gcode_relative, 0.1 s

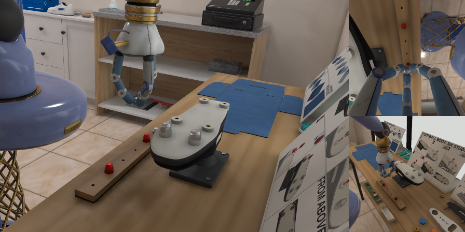R 407 21 138, -1 0 -100, -81 59 0, 12, tips 0 -13 146, 12 7 146, -13 7 146. Base. Camera 703 -518 356, -34 86 -38, 91 40 8

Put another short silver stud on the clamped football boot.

G91 G1 X5.3 Y-2.4 Z14.5 A0.0 B-0.1 C4.1 S0.0
